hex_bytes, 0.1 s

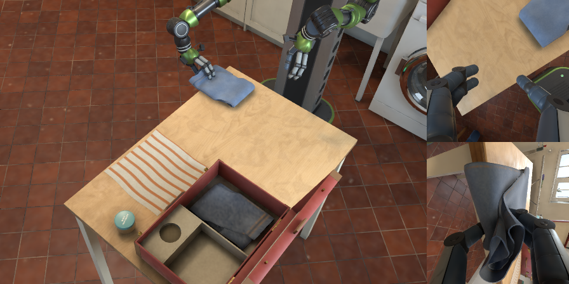R 40 1309 1368, 69 45 -56, 35 -89 -28, 10, tips 0 -10 143, 12 17 147, -12 17 147. L 335 1135 1235, -29 89 -35, -17 31 93, 60, tips 0 39 146, 12 -38 147, -12 -39 147. Base. Camera 1323, 4 79 62, 100 -5 0

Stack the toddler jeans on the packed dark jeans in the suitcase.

7F58877E888D807801FFF8008008008008008008008008007F37D581380881C819869800800800800800800800800800800800800
